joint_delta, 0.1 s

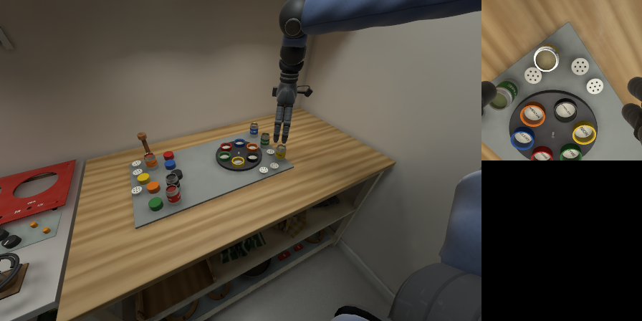R joints 136 47 -132 107 -76 26 -8, 720 -383 1055, 0 0 -100, -87 50 0, 134, tips 0 -79 177, 15 77 179, -15 77 179. Torso joints 607. Base. Camera 137 -32 1433, 73 -23 -64, -30 -95 0

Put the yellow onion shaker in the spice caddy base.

R496500499496502497497484t500507500i500489500m500489500 B500500500
